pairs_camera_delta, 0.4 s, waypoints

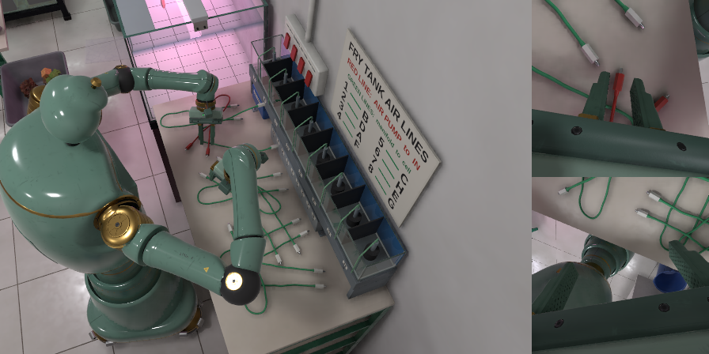R -105 39 1263, -23 37 90, 75 66 -8, 110. L -209 -128 1589, -3 89 46, -100 -3 1, 26. Base. Camera 1351, 2 -53 -85

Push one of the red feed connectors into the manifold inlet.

R: position x=+0 y=+0 z=+0 | L: position x=-4 y=+29 z=+39 rotation rx=+2.0 ry=+0.6 rz=+0.3 | base forward=+0 left=+0 turn_left=+0.0
